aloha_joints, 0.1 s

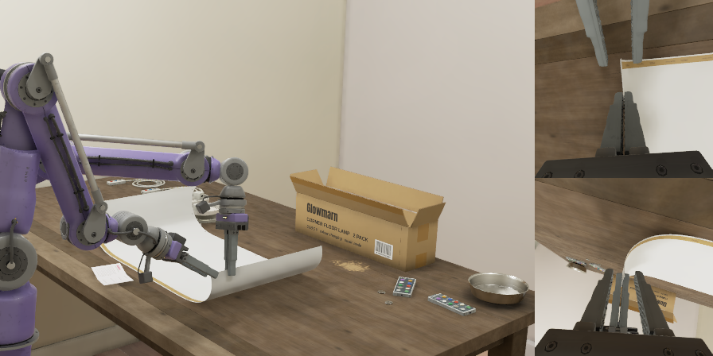R joints 17 5 154 -3 27 -9, 386 -322 107, 77 -28 -58, 19 96 -22, 31. L joints -42 59 89 10 86 28, 448 -336 99, -21 -17 -96, 19 96 -21, 2. Torso joints 274. Camera -850 -1520 768, 75 62 -24, 64 -77 2
[-0.725, 1.037, 1.547, 0.173, 1.507, 0.497, 0.02, 0.298, 0.086, 2.695, -0.051, 0.476, -0.156, 0.39, 0.274]

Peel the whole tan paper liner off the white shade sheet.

[-0.725, 1.037, 1.547, 0.174, 1.507, 0.497, 0.00, 0.299, 0.086, 2.695, -0.050, 0.476, -0.157, 0.39, 0.274]
